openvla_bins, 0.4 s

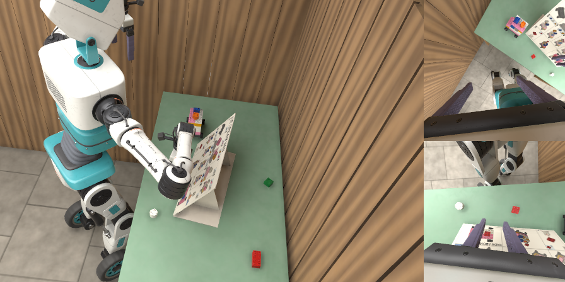R -156 125 1648, -23 62 75, 28 -69 66, 50. L -371 -384 1637, -11 67 73, 61 63 -49, 128. Base. Camera 2182, 11 -67 -74

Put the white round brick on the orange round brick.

89 194 103 138 39 81 100 128 128 128 128 128 128 255 128 128 128
